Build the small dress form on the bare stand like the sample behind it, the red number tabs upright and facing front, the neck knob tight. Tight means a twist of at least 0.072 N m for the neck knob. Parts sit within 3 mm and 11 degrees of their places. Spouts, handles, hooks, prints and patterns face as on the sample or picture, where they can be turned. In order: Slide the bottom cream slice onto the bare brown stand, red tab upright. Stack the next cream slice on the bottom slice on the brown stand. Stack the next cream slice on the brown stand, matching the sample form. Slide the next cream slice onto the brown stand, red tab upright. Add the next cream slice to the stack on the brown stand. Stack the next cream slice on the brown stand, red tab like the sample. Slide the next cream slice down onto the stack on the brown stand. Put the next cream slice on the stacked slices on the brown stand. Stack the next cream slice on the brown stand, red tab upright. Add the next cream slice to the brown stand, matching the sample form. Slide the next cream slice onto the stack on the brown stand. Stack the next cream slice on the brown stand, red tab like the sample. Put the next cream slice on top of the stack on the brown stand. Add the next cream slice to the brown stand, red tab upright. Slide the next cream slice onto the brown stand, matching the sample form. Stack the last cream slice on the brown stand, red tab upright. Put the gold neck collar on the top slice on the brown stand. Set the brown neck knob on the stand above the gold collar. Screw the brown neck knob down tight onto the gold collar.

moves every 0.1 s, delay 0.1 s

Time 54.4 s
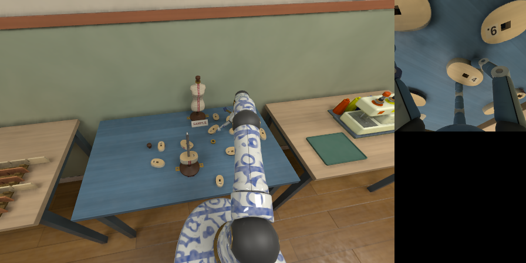C549 R556690419500600500597500524105t500389627i531514649m468515649e540597345

R484468482500501500500
R478466475
R474465471499501500500
R473464470499501500500
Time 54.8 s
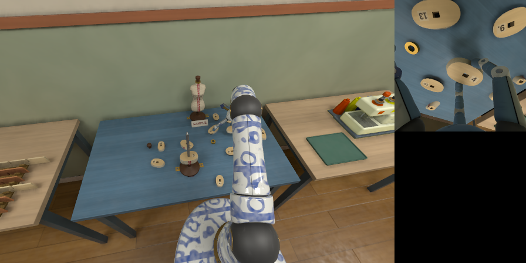C549 R548676410500600501597499523105t500389627i531514649m468515649e533575339

R473464471499501500500
R474464472499501500500
R474463472
R474462472498501500500
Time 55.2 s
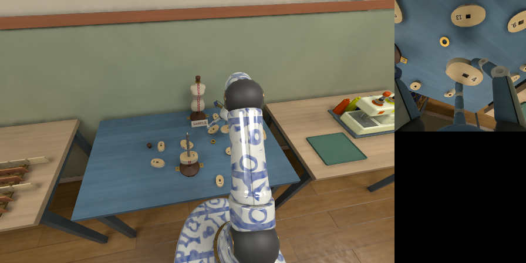C549 R536660397501600501598499522105t500389627i531514649m468515649e526557327

R474461473498502500500
R474462473
R474462474499501500500
R475461474
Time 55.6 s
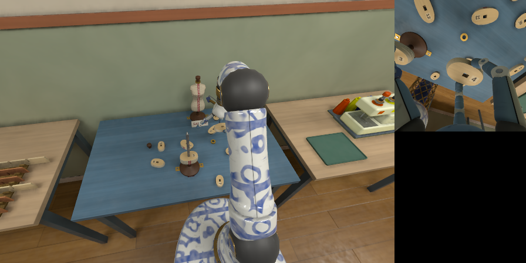C549 R525644386501600500598499520105t500389627i531514649m468515649e521544313

R475461474499501500500
R474462474499502500500
R473463473
R473464472499501500500
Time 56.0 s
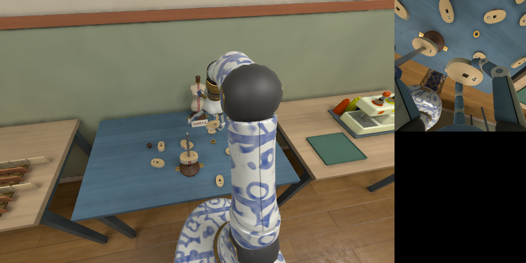C549 R514627374501600500598499518105t500389627i531514649m468515649e520535298

R472466471
R469469470499501500500
R467476468
R467483467499501501500
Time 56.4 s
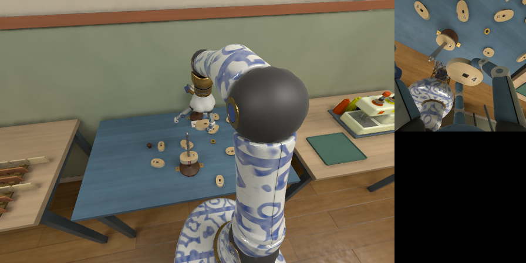C549 R501615360501600500599499517105t500389627i531514649m468515649e521530285

R473492471
R480498479499501500500
R489501489
hold
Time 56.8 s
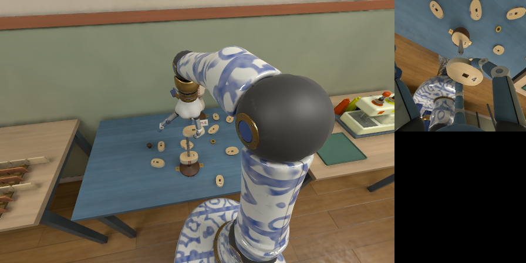C549 R492613351500600499599500515105t500389627i531514649m468515649e522529279

hold
hold
hold
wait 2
R492501507
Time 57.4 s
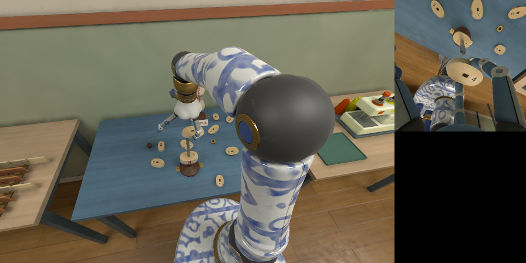C549 R492613351500600499599500515105t500389627i531514649m468515649e522529280

R486502513500500499500
R485505514
R489506510500499499500
R494507506
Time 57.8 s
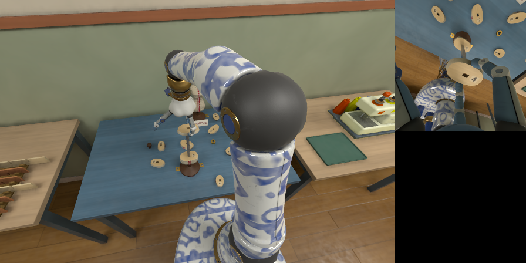C549 R486615356502600498599498516105t500389627i531514649m468515649e517531286

R497508503
R500509501
R501508500
R500507500
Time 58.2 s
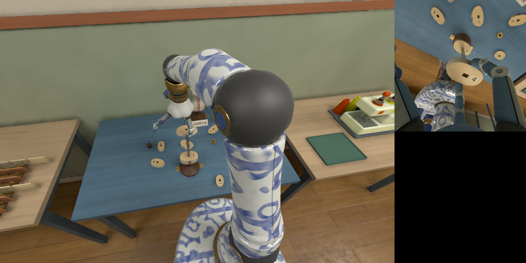C549 R485619357502600498599498516105t500389627i531514649m468515649e516531287

R500506500
hold
hold
hold
R500506500
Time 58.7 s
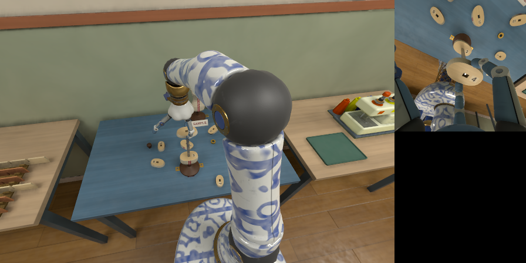C549 R485620357502600499599498516105t500389627i531514649m468515649e516532288

R500512500
R499514500501500496500
R499514500502500492500
R498517499502500488500
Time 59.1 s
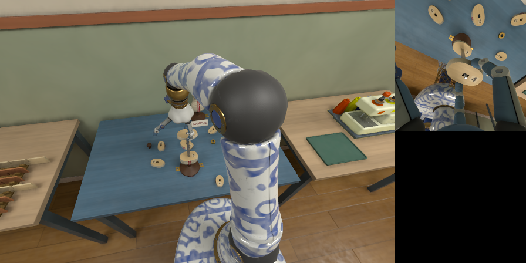C549 R485625357506600499599494516105t500389627i531514649m468515649e513533289

R498520499502500484500
R497522500503500483500
R497522500504500483500
R498524500503500484500
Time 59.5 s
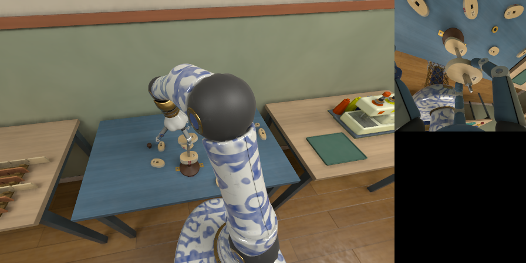C549 R485634357528596503595471515105t500389627i531514649m468515649e503538294

R498530500502500487500
R499538500502499493500
R500546500e484518516
R500546500
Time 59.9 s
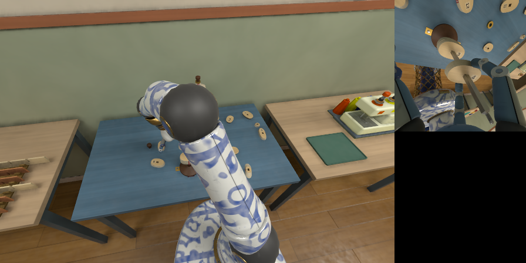C549 R485648357544590506589456514105t500389627i531514649m468515649e493545300

R501542500500500500500
R500530500
R500519500
R500509500
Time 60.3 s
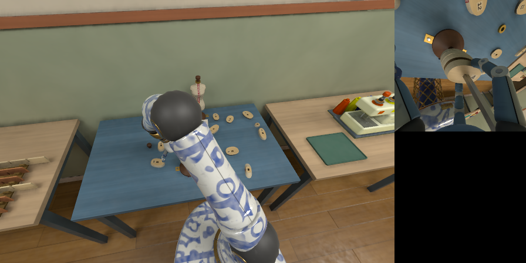C549 R485664357544590506588456514105t500389627i531514649m468515649e488552304

hold
hold
Ri509505500m492504500
Ri512507500m488507500
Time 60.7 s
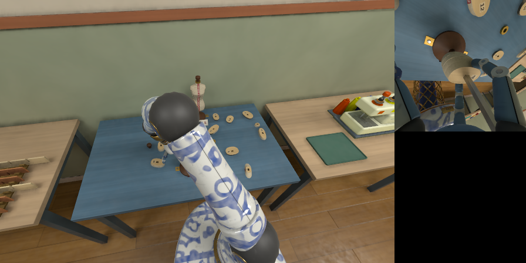C549 R485665357544590506589456514106t500389627i531516649m467516649e488552304

Ri513507500m488507500
R501500500i509505499m492505499
Ri501502498m501501498
Ri497500498m504500498
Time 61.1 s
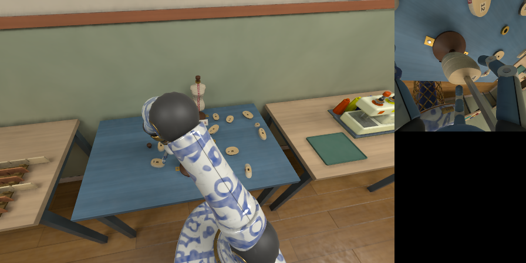C549 R485666357544590506589456514124t500389627i543523648m456523648e488552305

Rm505500498
hold
hold
R490491498
R478483497500501501500
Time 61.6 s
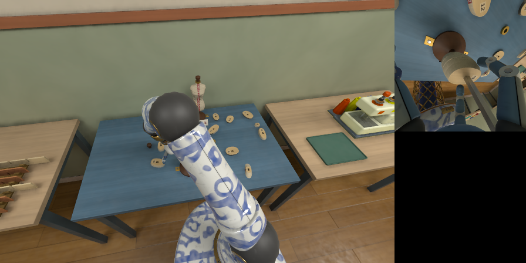C549 R484665357544590506589456514119t500389627i540522647m461522646e488552304

R466487496499503505500
R459498498499507509500
R460513502499510512500
R463525506499511515500
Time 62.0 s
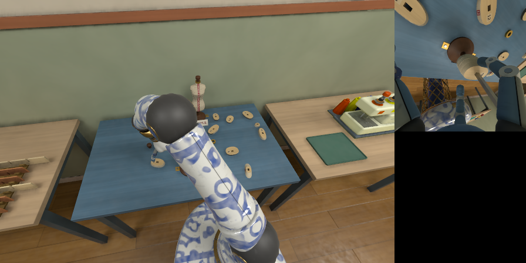C549 R469662356535594502593465508119t500389627i540522647m461522646e485554305

R465529510500511516500
R465529511501511516500
R463525513502511516500
R462521513502511515500
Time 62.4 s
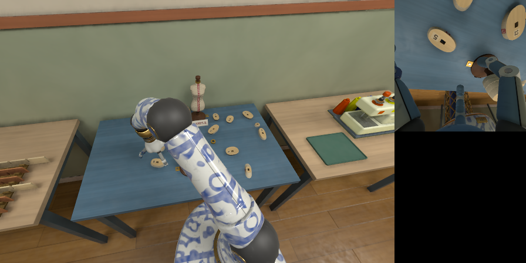C549 R452674360514599498599486492119t500389627i540522647m461522646e483562312

R471520510502508511500
R483520506502504507500
R493513503
hold
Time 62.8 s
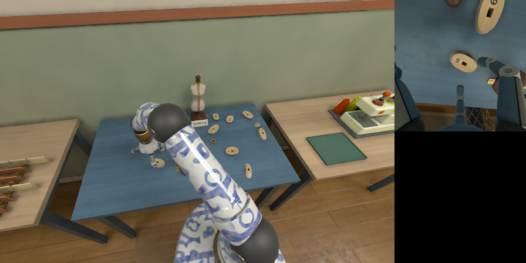C549 R441683363501600500598499482119t500389627i540522647m461522646e481569316

R500500500
hold
hold
hold
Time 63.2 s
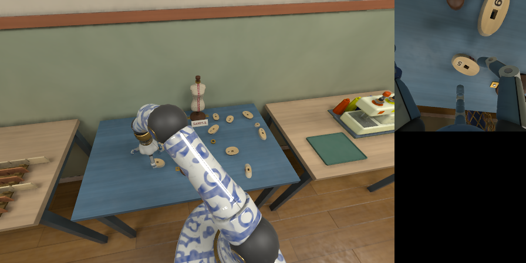C549 R441683364500600500598500482119t500389627i540522647m461522646e481568316

hold
R500510501500501500500
R500519501500502500500
R500520501
R500514500
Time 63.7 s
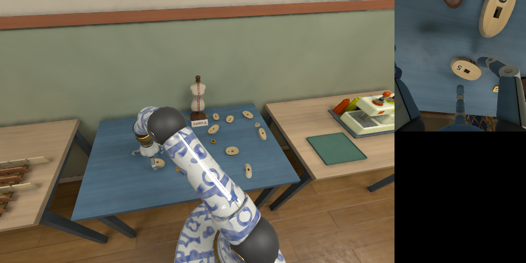C549 R441689364500600500598500481119t500389627i540522647m461522646e480573317

R501507500e501505505
R500502500
hold
hold
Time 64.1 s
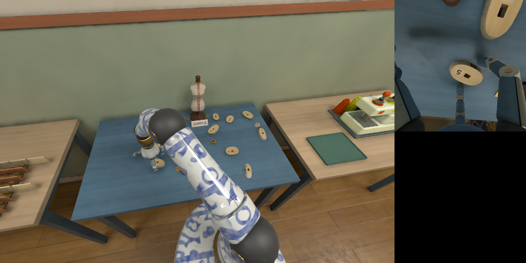C549 R441692364500600500598500481119t500389627i540522647m461522646e480574318

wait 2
Ri489494500m509495501
Ri493496502m507496502
Ri490495501m509495501
Ri490495500m510494500
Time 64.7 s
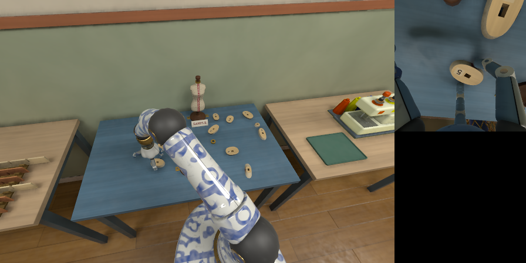C549 R441691364500600500598500481108t500389627i532518648m468519648e480574318

Ri488494499m511494499
Ri488494498m511494499
Ri487494497m512495498
Ri487496497
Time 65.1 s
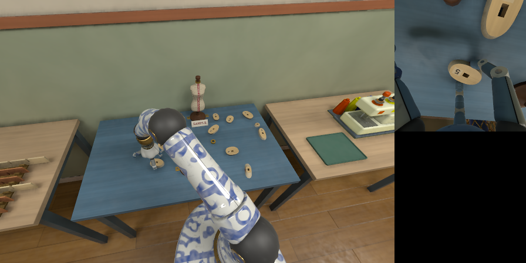C549 R441691364500600500598500481101t500389627i528513649m471514649e480574318

Ri488498497
hold
Ri488500497
hold
R500499500
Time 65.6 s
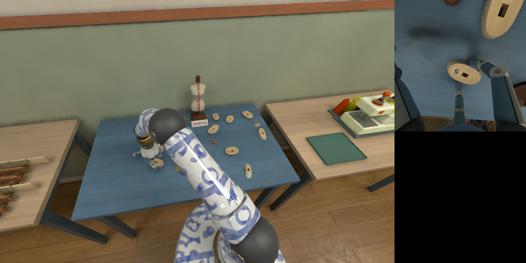C549 R441691364500600500598500481100t500389627i528513649m471513649e480574318

R501491500500498500500
R503483499500494500500
R503481499500489500500
R503483500500484500500
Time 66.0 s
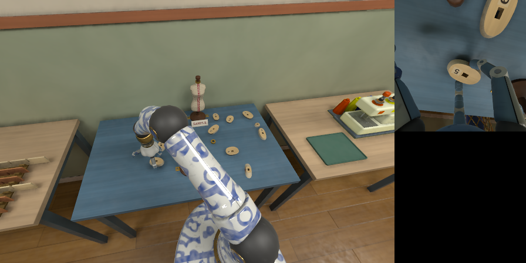C549 R441686364500600500599500490100t500389627i528513649m471513649e482570317

R504484500500482500500
R505483499499481500500
R505484499499481500500
R504485500500482500500
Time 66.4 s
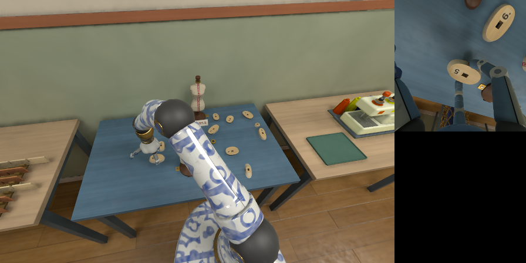C549 R443679363500600500598500518100t500389627i528513649m471513649e487565317

R505485499500482500500
R505484499500481500500
R505484499500482500500
R505484499499482500500
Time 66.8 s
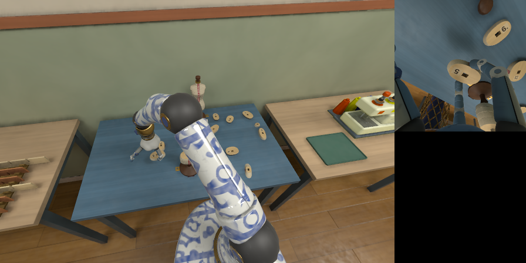C549 R446672363500600500589500545100t500389627i528513649m471513649e491560316

R505484499499482499500
R505485499500482500500
R506485499500482500500
R506484499499482500500
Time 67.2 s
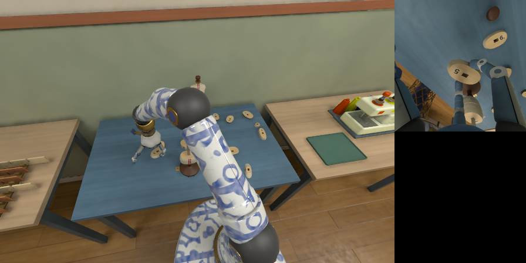C549 R448665362500600500573500568100t500389627i528513649m471513649e495556316

R506485499499482500500
R506485499500481500500
R506485499500481499500
R506484499500482499500e512493500
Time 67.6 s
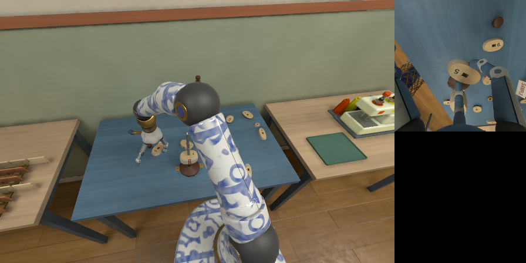C549 R451658362501600500551500586100t500389627i528513649m471513649e500552315

R506485499499482500500
R507485499500482500500
R507485499500482500500
R506485499500482500500
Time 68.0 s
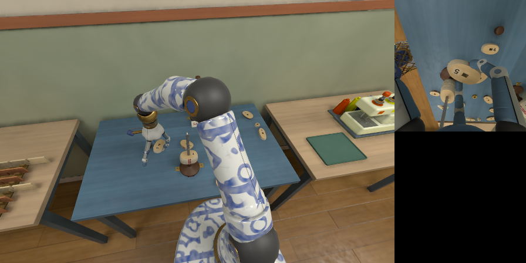C549 R453652362501600500525500597100t500389627i528513649m471513649e505549314

R507485500500482500500
R507486499499482499500
R508485499499482499500
R507485499500481500500
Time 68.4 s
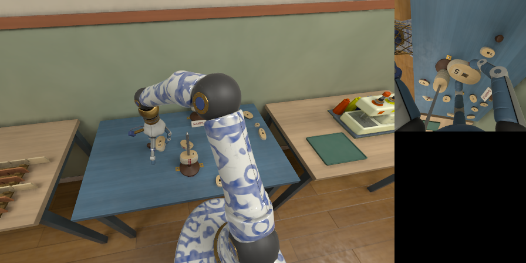C549 R457645361502600499498501600100t500389627i528513649m471513649e509546313

R508486499500481500500
R507486499500482500500
R507486499500482500500
R508485500500482499500
